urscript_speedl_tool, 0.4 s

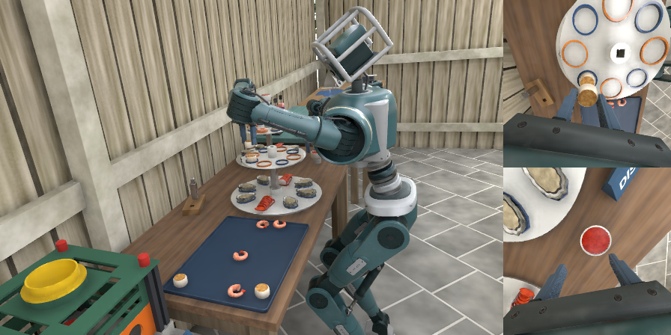R 258 577 1740, -1 100 -1, 92 1 39, 78. L -51 404 1390, 0 100 0, 77 0 -64, 37. Base. Camera 1446, -4 35 94, 99 10 0

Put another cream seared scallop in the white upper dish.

speedl(in_tool([0.000, 0.000, 0.000, 0.00, 0.00, 0.00]), a=5) # right
rq_move(74) # right
speedl(in_tool([0.221, -0.057, -0.011, -0.01, -0.01, -0.23]), a=5) # left
rq_move(173) # left
set_base([0.000, 0.000, 0.000])
